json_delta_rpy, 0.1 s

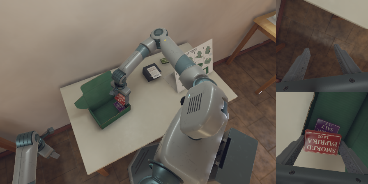R 502 -174 126, -1 0 -100, 99 -13 -1, 89. L 624 336 159, 0 0 -100, -100 0 0, 64. Base. Camera 147 270 1149, 24 -46 -85, -85 -52 4

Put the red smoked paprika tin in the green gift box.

{"right": {"position": {"x": 11.5, "y": 25.1, "z": -0.4}, "rotation": {"roll": -0.1, "pitch": 0.0, "yaw": -2.0}, "grip": 0.59}}
